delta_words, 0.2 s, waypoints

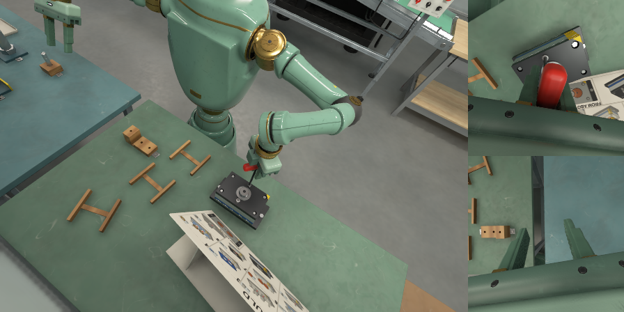R -462 487 671, -18 88 -43, -92 0 39, 51. L 159 616 354, 1 100 0, 32 0 -95, 20. Base. Camera 798, 12 83 55, 99 -14 0

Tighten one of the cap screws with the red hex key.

R right 0 L down 4 tipaway 0 close 19 B500500500
